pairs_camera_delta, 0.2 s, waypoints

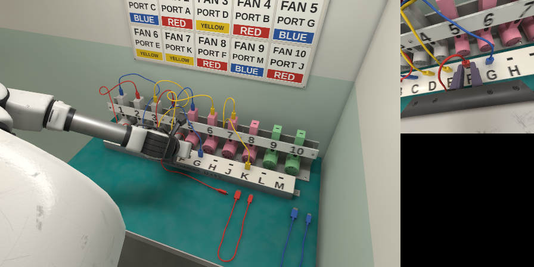R -56 48 894, 27 9 96, 93 22 -28, 16. Base. Camera 691, -1 -76 -65

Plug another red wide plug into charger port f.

position x=+1 y=+5 z=+5 rotation rx=-0.7 ry=-0.3 rz=+1.1 grip=-16 | base forward=+0 left=+0 turn_left=+0.0
